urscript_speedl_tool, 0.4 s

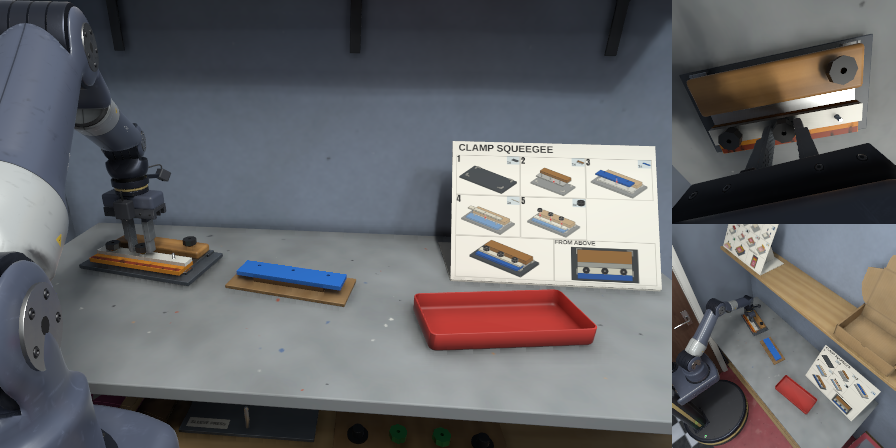R -412 402 842, 0 100 0, 99 0 -17, 29. Base. Camera 458, 0 38 92, 100 -1 0

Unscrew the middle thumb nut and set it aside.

speedl(in_tool([0.000, 0.000, 0.000, 0.00, 0.00, -0.01]), a=5)
rq_move(153)
set_base([0.000, 0.000, 0.000])
